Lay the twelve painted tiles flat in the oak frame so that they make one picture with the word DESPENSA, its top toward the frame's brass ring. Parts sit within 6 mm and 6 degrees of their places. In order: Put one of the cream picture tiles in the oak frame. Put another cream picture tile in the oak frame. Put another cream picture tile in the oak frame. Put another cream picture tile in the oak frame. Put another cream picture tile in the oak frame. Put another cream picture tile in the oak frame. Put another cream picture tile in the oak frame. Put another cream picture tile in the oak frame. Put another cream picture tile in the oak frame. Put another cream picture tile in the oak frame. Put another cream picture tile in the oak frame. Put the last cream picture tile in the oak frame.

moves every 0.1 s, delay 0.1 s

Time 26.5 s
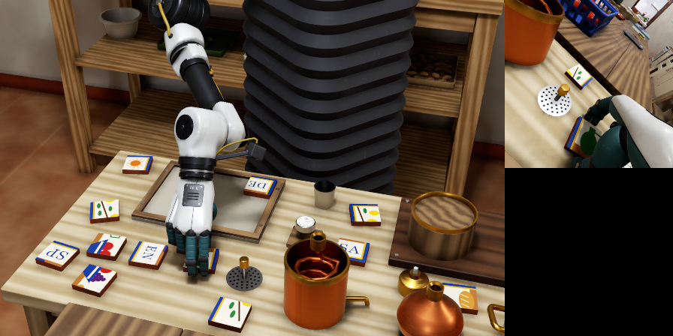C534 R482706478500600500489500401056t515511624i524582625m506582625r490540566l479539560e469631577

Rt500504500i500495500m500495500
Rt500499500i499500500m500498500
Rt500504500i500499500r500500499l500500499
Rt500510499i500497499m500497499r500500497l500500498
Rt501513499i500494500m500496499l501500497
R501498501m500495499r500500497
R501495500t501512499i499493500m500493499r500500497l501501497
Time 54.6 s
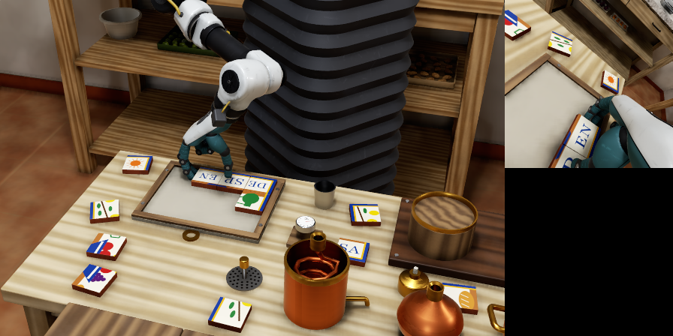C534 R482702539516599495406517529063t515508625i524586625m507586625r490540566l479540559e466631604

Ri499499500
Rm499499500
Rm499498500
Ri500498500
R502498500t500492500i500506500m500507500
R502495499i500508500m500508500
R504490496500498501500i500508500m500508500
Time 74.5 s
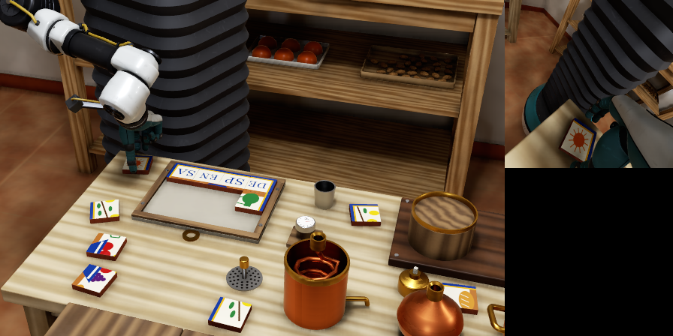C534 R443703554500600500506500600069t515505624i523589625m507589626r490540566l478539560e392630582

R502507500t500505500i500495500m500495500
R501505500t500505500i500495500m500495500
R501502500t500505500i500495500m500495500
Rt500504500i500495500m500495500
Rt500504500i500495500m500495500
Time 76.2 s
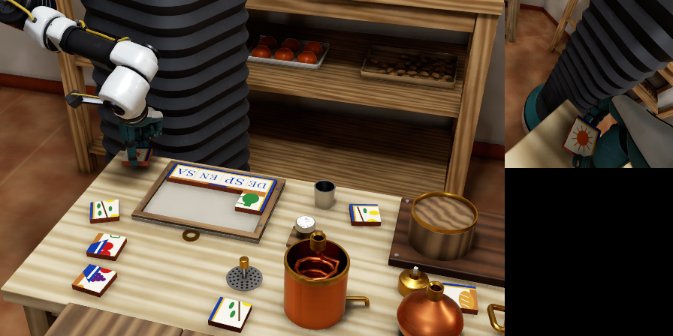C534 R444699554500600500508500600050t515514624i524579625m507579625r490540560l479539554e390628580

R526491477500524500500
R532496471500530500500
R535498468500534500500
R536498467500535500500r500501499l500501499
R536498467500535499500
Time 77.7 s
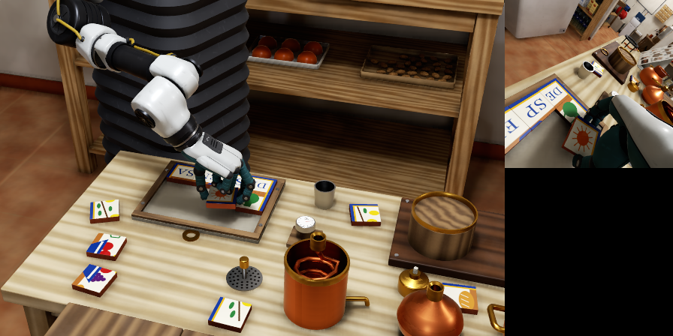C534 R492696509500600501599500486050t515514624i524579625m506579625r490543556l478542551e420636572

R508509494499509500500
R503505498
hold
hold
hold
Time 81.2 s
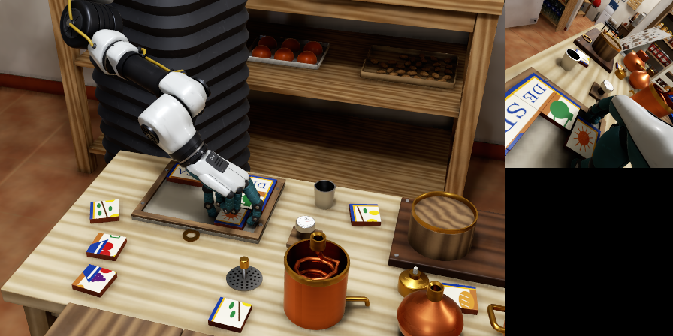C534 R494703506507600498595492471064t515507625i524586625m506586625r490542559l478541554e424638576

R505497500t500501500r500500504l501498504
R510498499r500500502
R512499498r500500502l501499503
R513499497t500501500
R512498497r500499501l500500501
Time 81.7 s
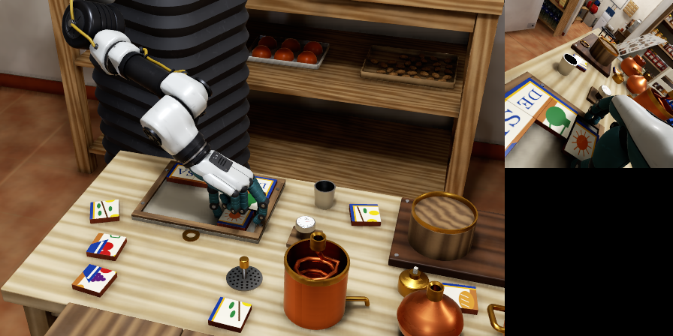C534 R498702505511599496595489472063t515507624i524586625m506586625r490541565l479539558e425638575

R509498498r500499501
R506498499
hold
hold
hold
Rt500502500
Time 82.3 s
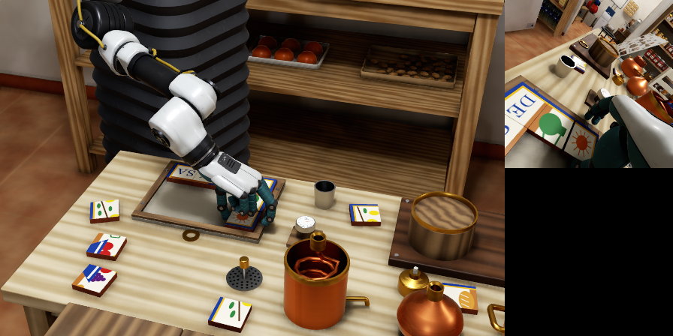C534 R501702504510599496595489472064t515507624i524586625m506586625r490540566l478539559e430637574

Rt500495500i500506500m500506500
R500496501t500492500i500508500m500508500
R499493502t500492500
R497487502t500496500
R495482501t500499500
R489481499t500501500
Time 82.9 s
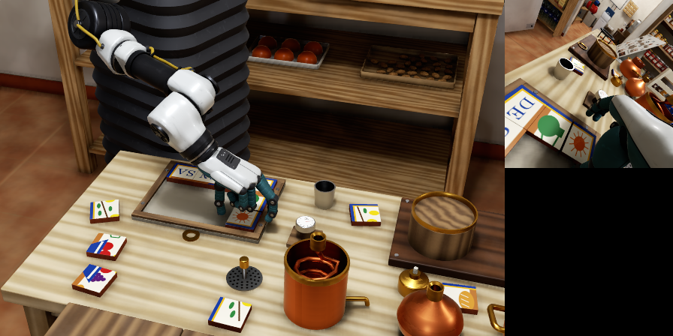C534 R501699504511599496595489472079t515499624i524593626m506593625r490540566l478539559e428637574

R480484496501500501500
R464490491501499502500
R450495487501498503500
R438498485501498503500
R434498484501498503500
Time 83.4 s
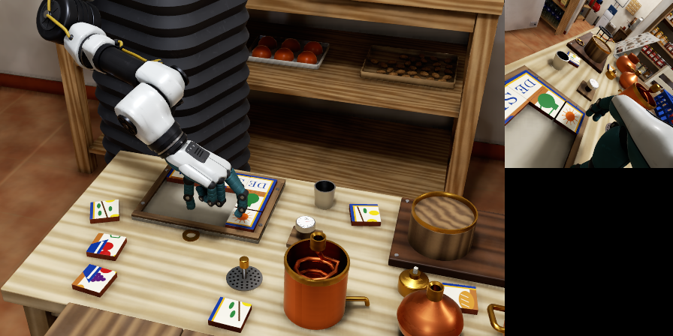C534 R484694499508600498596492473078t515500624i524593625m506593625r490540566l478539559e414633570

R431499483501498503500
R432499483501498504500
R436502483501498504500
R442505485501498503500
R455510489501499502500
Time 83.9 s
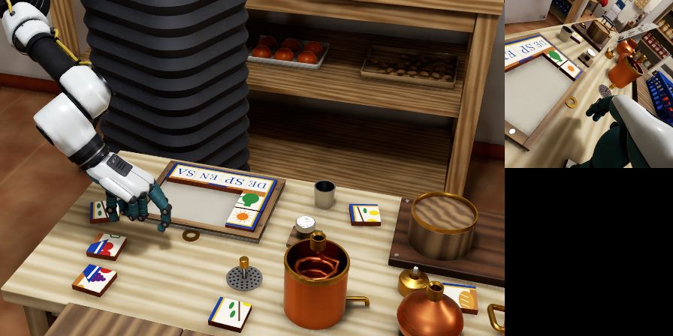C534 R450695490502600499597498476078t515500624i524593625m506593625r490540566l478539559e394618562

R468513493
R484512497500500501500
R494507499
hold
hold
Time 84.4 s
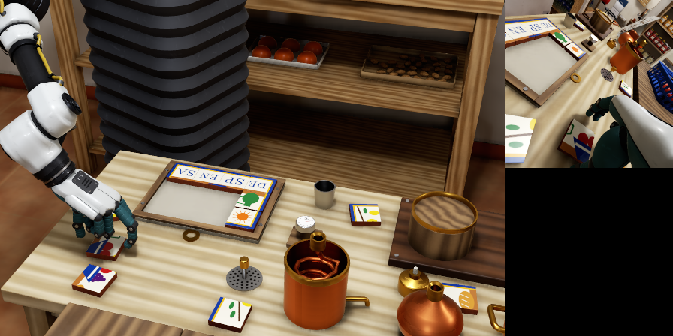C534 R438701487501600500597499477078t515500624i524593625m506593625r490540566l478539559e395615559

hold
R500501502500500501500t500505500i500495500m500495500
R501505502
R501508501t500505500m500495500
R501508501t500505500i500495500m500495500
R501506501t500505500m500495500
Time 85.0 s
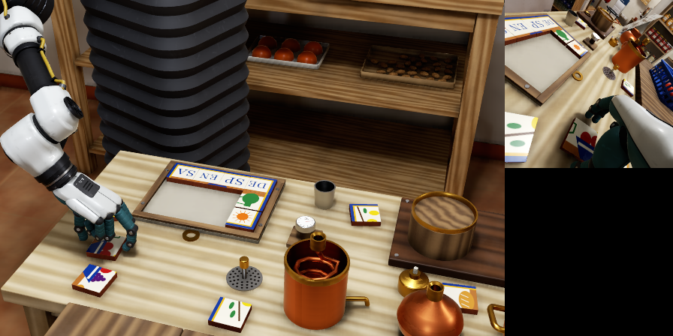C534 R438703487500600500597500477069t515505624i524589625m506589625r490540566l478539559e397617559

R501504501t500505500i500495500m500495500
Rt500505500i500495500m500495500
Rt500505500i500495500m500495500
Rt500504500i500495500m500495500
R500498502t500504500i500495500m500495500
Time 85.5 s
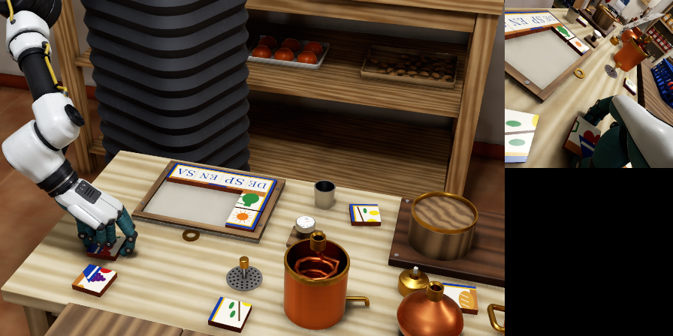C534 R439706487500600500597500477055t515512624i524581625m506582625r490540566l478539559e400618559

Rt500499500i500499500m500499500
Rt500505500i500499500m500499500
Rt501510499i500497499m500497499r500500497l501501498
Rt501513499i499495500m500495499l501501497
R501496501r500500497
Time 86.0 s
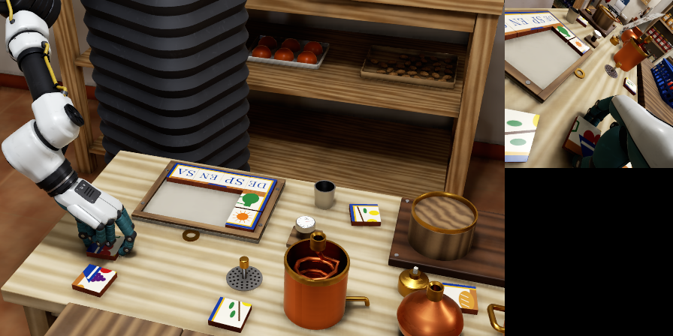C534 R438706487500600500597500477051t515513624i524580625m506580625r490540564l479539558e400618559

R502493502t501512499i499493500m500493499r500500497l501501498
R505486502500502500500i500493499l501501498
R509480503500505500500r500500497l500500498
R513478504500508500500t500512499l500500498
R515480506500511500500r500501497l500500498
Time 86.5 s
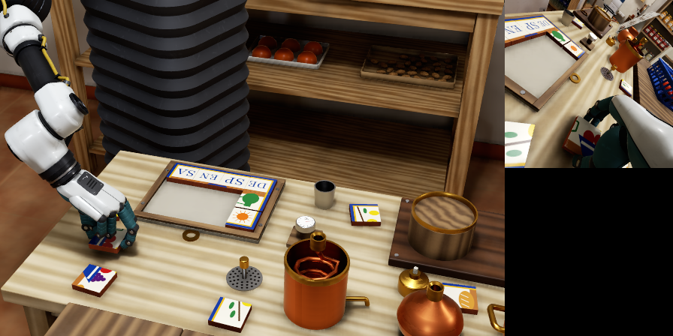C534 R441701488500600500596500473050t515513624i524579625m506579625r490540560l479540554e395617560

R517483507500512500500
R519487508500513500500r500501498l500501498
R519491508500514500500
R520494508500515500500r500501498
R519497508500516500500
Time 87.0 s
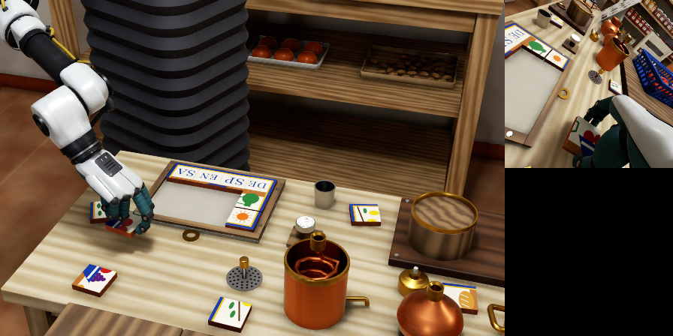C534 R448695491499600500589501455050t515513625i524579625m506579625r490541557l478541552e389616564

R520498509500517500500
R520499510500518500500
R521498510499519500500
R522498511499520500500
R524498512499522500500
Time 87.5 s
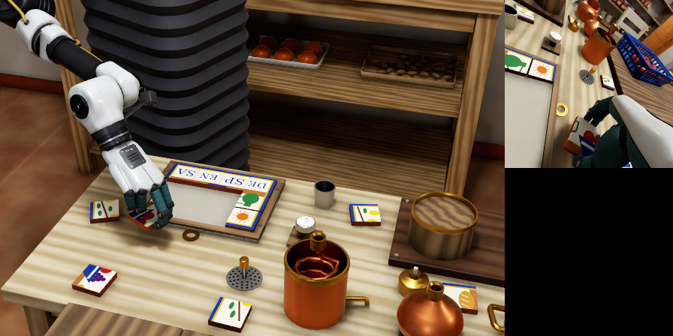C534 R459694495500600500569500428050t515513625i524579625m506579625r490542556l478541551e393625573

R525499513500523500500
R526499515500525500500
R527499516500527500500
R529498518499529500500
R531499521499532500500
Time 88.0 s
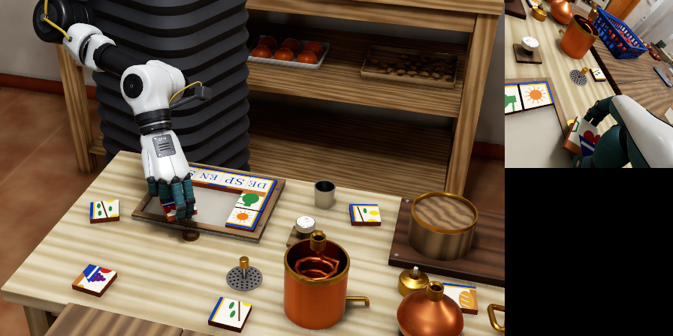C534 R471695503500600500533500406050t515513625i524579625m506579625r490542556l478541551e408639585

R532499523500533501500
R530502523500531501500t502513499r500501499
R527504521500528501500
R521509517500521500500
R515510512499514500500
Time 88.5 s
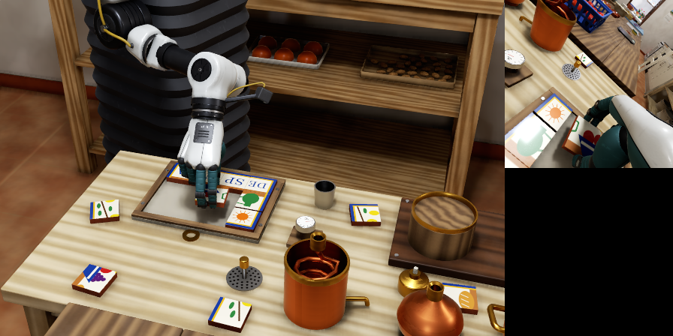C534 R486696513500600500481500402050t516513625i524579625m506579625r490543556l478541551e435645598

R507509506500507500500
R502505503500503500500
hold
hold
hold
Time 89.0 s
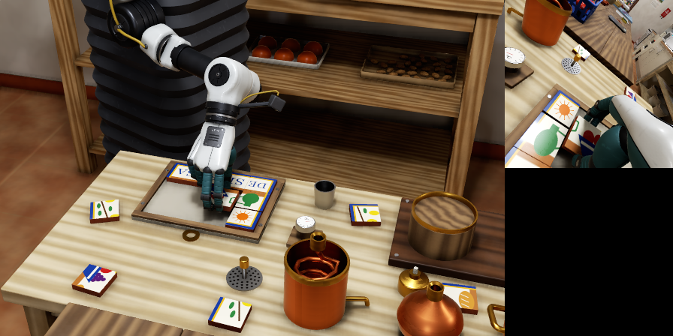C534 R489700515500600500471500404050t516513625i524579625m506579625r490543556l478541551e442645600

hold
R500499502t500513499l500501500
hold
R499500502500499500500
R499500502
R499502502500499500500
R500503501
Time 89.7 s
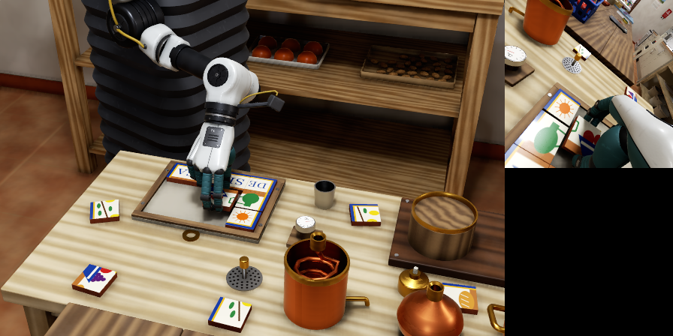C534 R488700516500600500472500404050t515513625i524579625m506579625r490543556l478542551e441645600

R501504501
R501504500
R502504501
R502503500
R502501500
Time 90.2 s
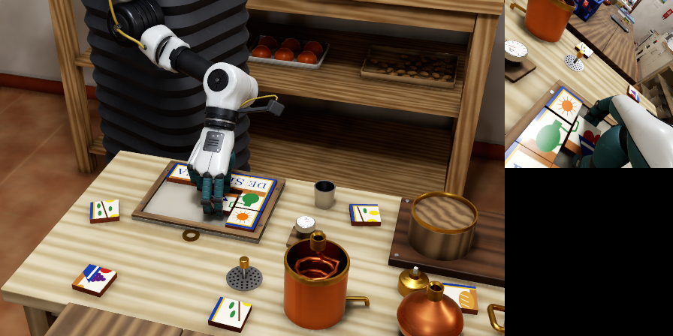C534 R488703516500600500473500404050t515513625i524579625m506579625r490543556l478542551e442645600

R501501501
hold
hold
hold
R500500500t500506500i500497500m500497500
Rt500499500i500499500m500499500
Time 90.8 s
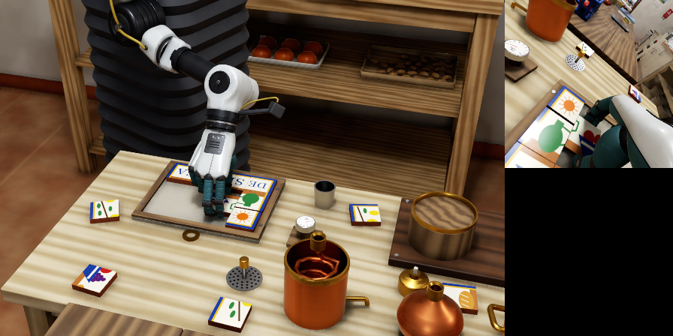C534 R489704516500600500473500404050t515513625i524579625m506579625r490543556l478542551e442645600

R500499499t500498500i500502500m500502500
R500499499501500500500t500496500i500504500m500505500
R500497498505500499500t500495500i500507500m500507500r500499502l500499501
R500495498508501497500m500507500r500498506l501498505
R501494497510501497500t500499500m500506500r500499504l500499503
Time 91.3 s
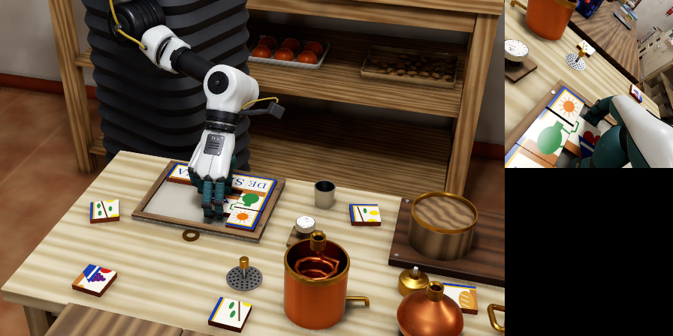C534 R489703515501600504473504404061t515508625i524584626m506584625r490542557l478542552e442645598

R501494498510501497500i500501500m500501500r500497504l501498505
R502495501507501498500r500499505l501499504
R502498506i500499500
R503498511m500499500l500500502
R504498514r500500502l500500501
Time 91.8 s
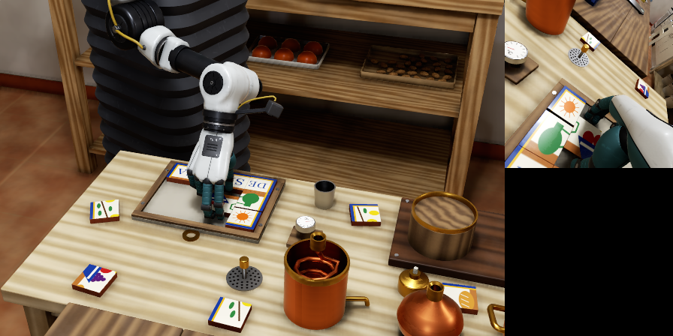C534 R490702516505599516471517406063t515508625i524586626m506586625r490540564l479539558e442644594

R505498515r500500501
R504499513
R503499510
R503499507
hold
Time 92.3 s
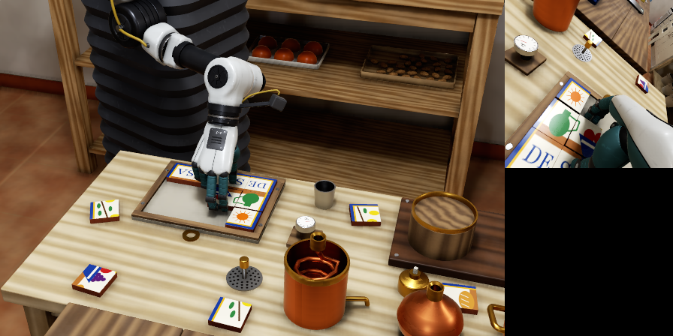C534 R491702522505599516471516406063t515508625i524586626m506586625r490540566l479539559e443645599

hold
hold
R500496501i499499500m500499500
R500493500
R499487499
R498483497
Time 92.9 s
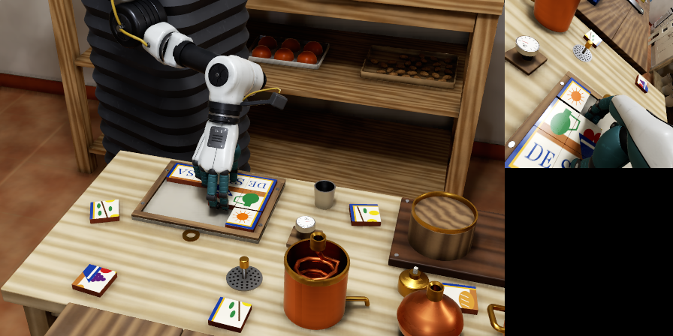C534 R492701522505599516471516406063t515508625i524586625m506586625r490540566l479539559e443645599

R493482493
R486486486499500501500
R474491474498501501500
R464496464497502501500
R456497455496502501500
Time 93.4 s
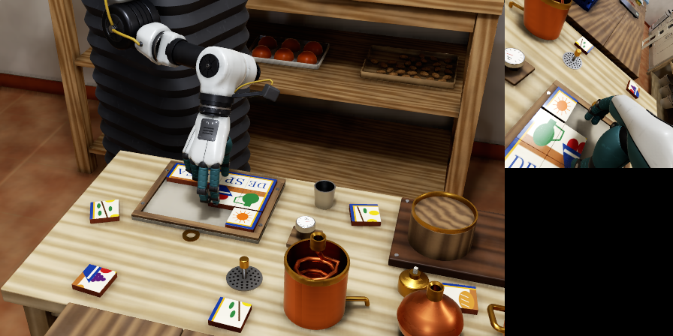C534 R486695516504599514471515405062t515508625i523585625m506585625r490540566l479539559e439644594

R453498452496502501500
R452498451495503502500
R452498451495503502500
R451497450495503502500
R451498450496502501500
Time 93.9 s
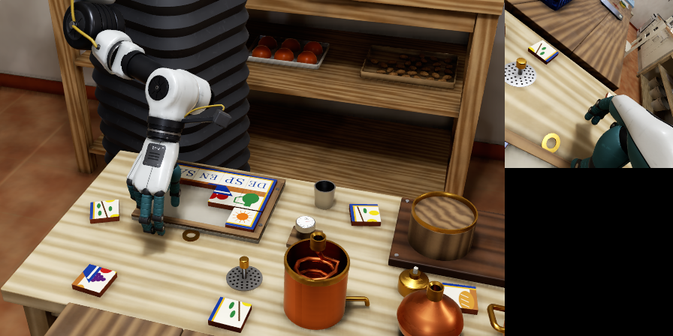C534 R465695494503600508467509406062t515508625i523585625m506585625r490540566l479539559e423639578

R454501453496502501500
R458505458496502502500
R468510468496502502500
R478514478497501501500
R489512489
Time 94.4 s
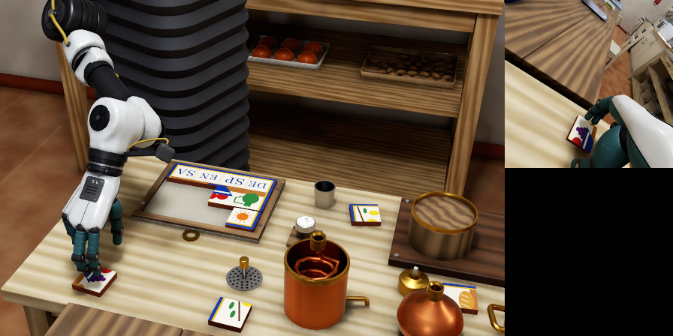C534 R441697468500600502463502407062t515508625i523585625m506585625r490540566l479539559e419630565

R496506497
R500502501
hold
hold
hold
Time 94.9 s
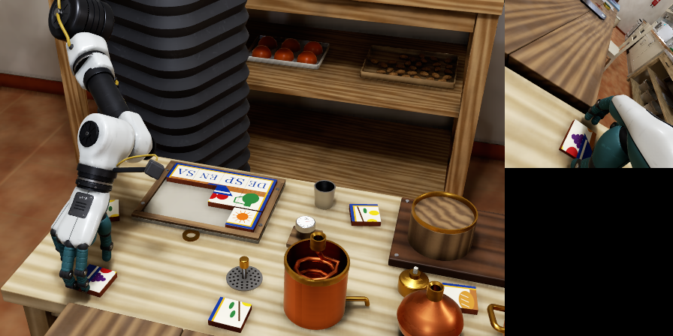C534 R437701465500600500463500407062t515508625i523585625m506585625r490540566l479539559e423629562

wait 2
R500499502
R500501502
R500503502
R501504501
R501504501
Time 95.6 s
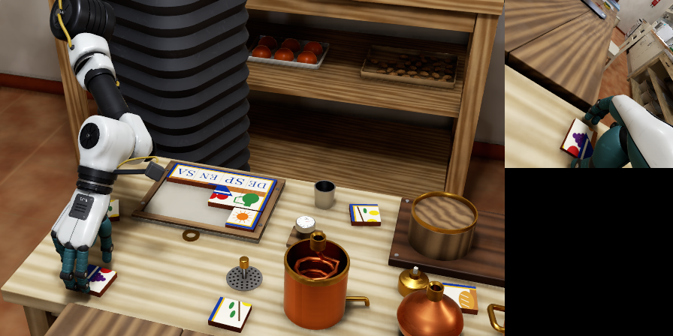C534 R437702465500600500463500407062t515508625i523585625m506585625r490540566l479539559e424629563

R501504501
R500504502
R500503501
hold
R500498501
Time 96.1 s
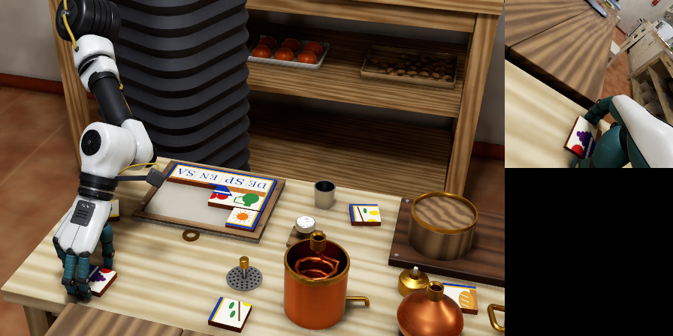C534 R438705465500600500463500407062t515508625i523585625m506585625r490540566l479539559e426629562

hold
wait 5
R500497501
hold
hold
hold
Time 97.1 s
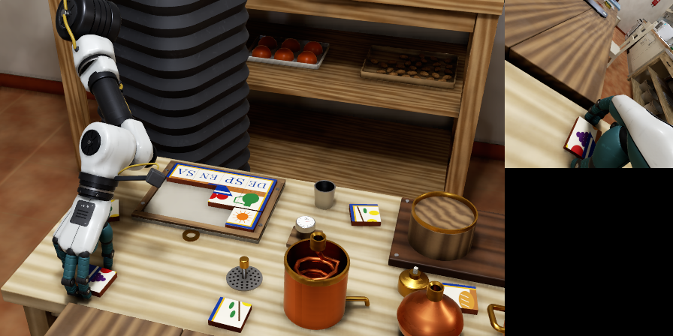C534 R438705465500600500463500407062t515508625i523585625m506585625r490540566l479539559e426629562

R500499501t500503500i500495500m500495500
R500500501
Rm500495500
Rt500502500i501495500m500495500
Rt500503500m500495500
Ri500495500m500495500
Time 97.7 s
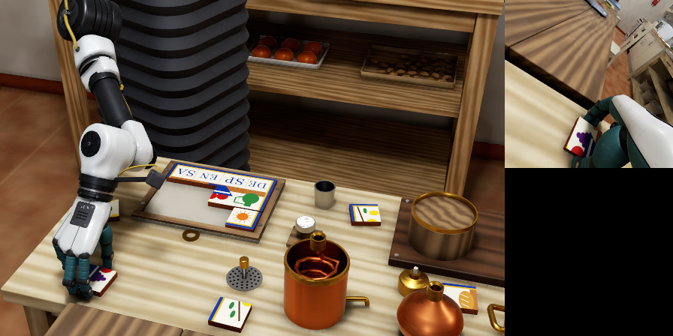C534 R438706465500600500463500407054t515510625i523580626m506580625r490540566l479539559e427629562

Rt500501500i500499500m500499500
Rt500506499i499498499m500498499r500501499l500500499
R500496501t501511499i499496500m500496499r500500497l500500497
R500493501t501512499l501500497
R500485501t500512499i500493500m500493499r500500497
R499479502500501500500t500512499i500492499r500500497l501501498
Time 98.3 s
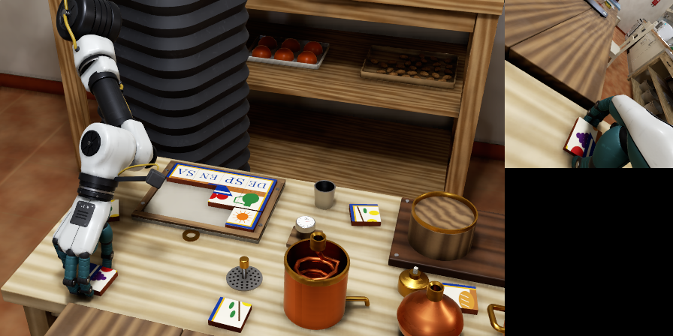C534 R438705465500600500463500407051t515512625i523578626m506578625r490540563l479539557e426629562

R497474501500503500500l500500498
R494476501500506500500r500500497l500500498
R490481501500509500500r500500497l500500498
R489488501500511500500
R491493501500509500500r499501498l500501498
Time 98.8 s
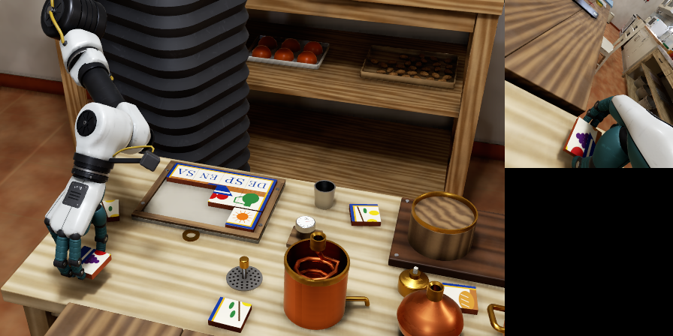C534 R436696465500600500458500409050t515511625i524577626m507577626r491540560l479540554e419628562

R495496501500505500500
hold
R499498501t501513499r500501499l500501499
hold
hold
Rr500501499
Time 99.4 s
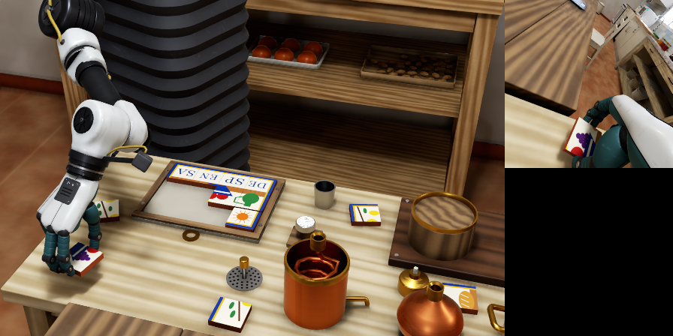C534 R432694465500600500449500414050t515511625i524577626m507577626r490541557l478541551e419628562

B502501499
B506505497
B514511494
B522516490
B529521487
B535526484
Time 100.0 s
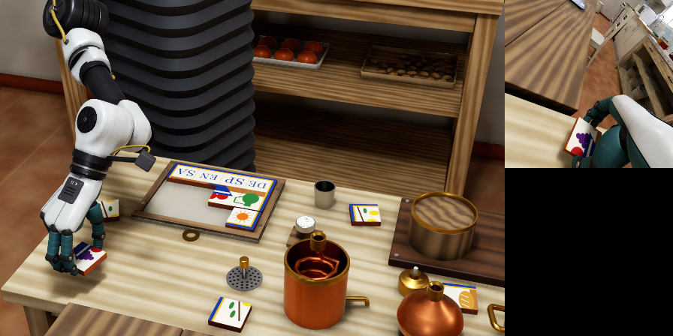C534 R435694465500600500447500415050t515511625i524577626m507577626r490542556l478541551e423628562

B541531482
B545534479
B549536477
B552538476
B553538476
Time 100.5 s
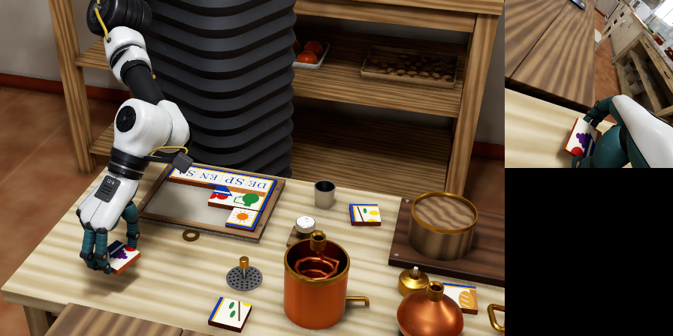C534 R449694466500600500442500419050t515511625i524577626m507577626r490542556l478541551e444628563

R501499500 B553539476
B551538476
B550537477
B546534479
B542531481
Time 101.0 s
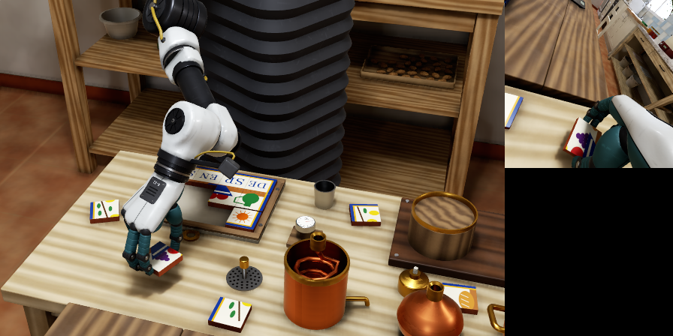C534 R467694465500600500435500424050t515511625i524577626m507577626r490542556l478541551e470628563

B537527483
B531522486
B524518489
B516513492
B509507496
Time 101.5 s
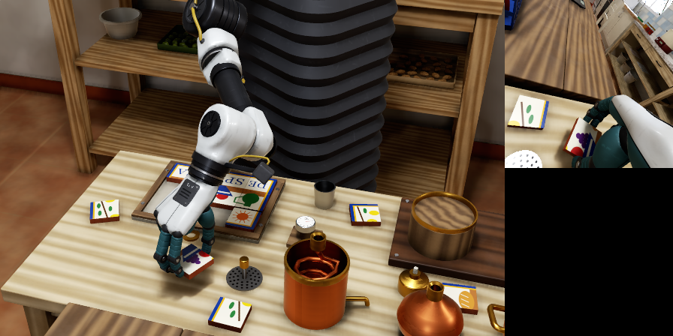C534 R479694463500600500431500428050t515511625i524577626m507577626r490542556l478541551e487628561

hold
hold
hold
Rt502513499m499493498r500501500
hold
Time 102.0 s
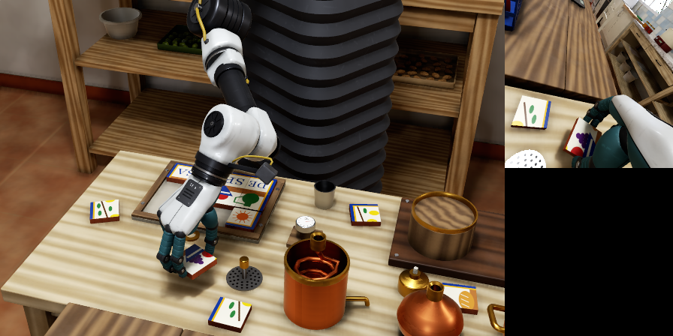C534 R480694463500600500430500429050t515511625i524577626m507577626r490542556l478541551e489628561

hold
hold
hold
hold
R500498504500501500500
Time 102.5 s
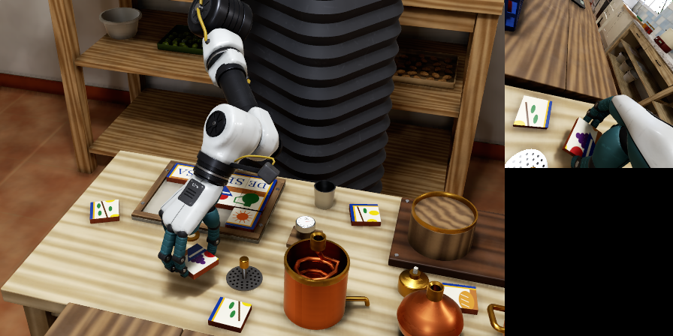C534 R480694463500600500430500428050t516511625i524577626m506577625r490543556l478541551e489628561

R499497509500504500500
R497498521500510500500
R496498533500516500500
R493499549500523500500t499513499m500494499
R491498559500528500500
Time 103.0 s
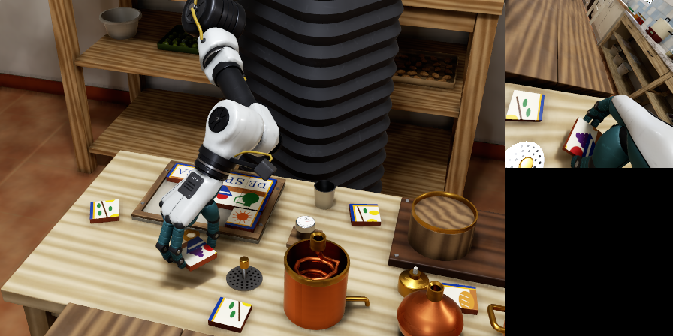C534 R479694471500600500422500438050t516511625i524577626m506577625r490543556l478541551e485629566

R490498565500531500500
R490498566500532500500
R490498565501533500500
R490499564501532500500
R491501559501529500500
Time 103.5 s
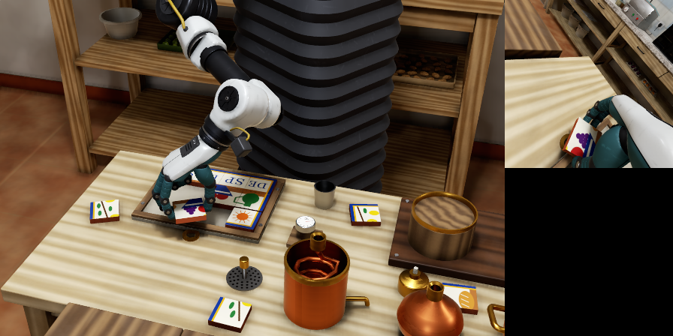C534 R474694502500600499401500485050t515511625i524577626m506577626r490543556l478541551e471630581

R492504555501527500500
R494507542501521500500
R496510530501515500500
R499509516501509500500
R500505507
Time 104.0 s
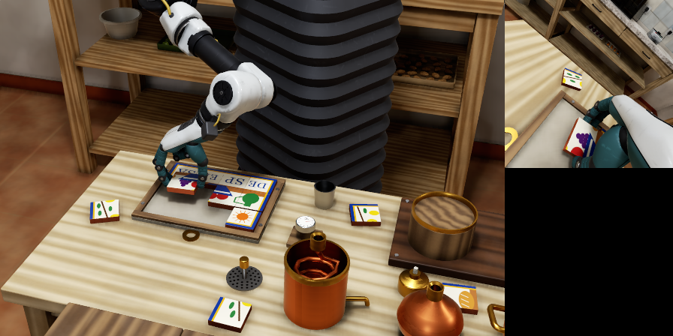C534 R470697525500600499403500525050t515511625i524577626m506577626r490543556l478541551e462626589

R501502501
hold
hold
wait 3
R502498499t502513499m500493498
hold
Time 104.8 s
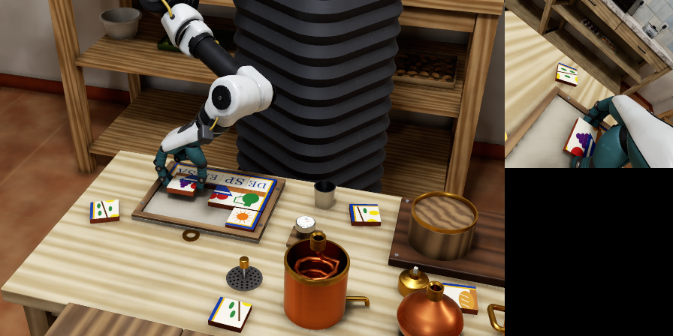C534 R470699527500600500404500528050t515511625i524577626m506577626r490543556l478541551e463627590

R502499499
hold
hold
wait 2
R503499500
R504500500500499499500
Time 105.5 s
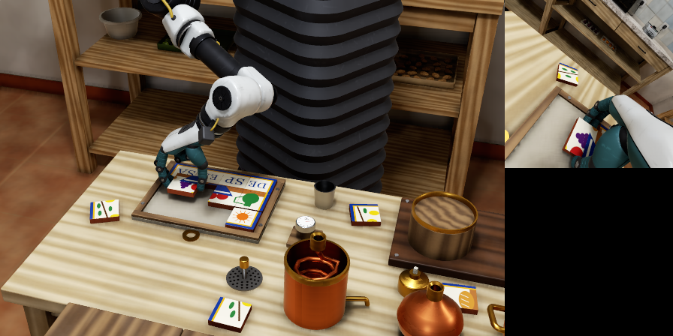C534 R470699527500600500404500528050t516511625i524577626m506577625r490543556l478541551e463628590

R505500500t500513499
R503501500
R503503500
R502504501
R501504501
